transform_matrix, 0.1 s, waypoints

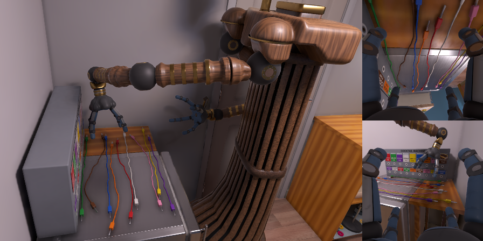R 318 -182 155, 88 45 17, 44 -59 -68, 195, tips 0 -110 179, 109 0 179, 0 109 179, -109 0 179. L 709 -16 125, -22 30 -93, -47 -86 -16, 195, tips 0 110 179, 110 0 179, 0 -110 179, -110 0 179. Base. Camera 485 1170 810, -11 -88 -45, -99 7 10
right matrix: 0.205 0.435 0.877 0.318 -0.670 -0.590 0.450 -0.182 0.713 -0.680 0.170 0.155; gripper: 0.195; thumb: 0.000 -0.110 0.179; index: 0.109 0.000 0.179; middle: 0.000 0.109 0.179; ring: -0.109 0.000 0.179
left matrix: 0.853 -0.475 -0.217 0.709 -0.406 -0.865 0.295 -0.016 -0.328 -0.164 -0.930 0.125; gripper: 0.195; thumb: 0.000 0.110 0.179; index: 0.110 0.000 0.179; middle: 0.000 -0.110 0.179; ring: -0.110 0.000 0.179
base: 0.000 0.000 0.000

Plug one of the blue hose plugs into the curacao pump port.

right matrix: 0.199 0.441 0.875 0.318 -0.671 -0.589 0.450 -0.182 0.714 -0.677 0.179 0.154
left matrix: 0.822 -0.542 -0.177 0.723 -0.477 -0.824 0.306 -0.015 -0.311 -0.167 -0.935 0.102
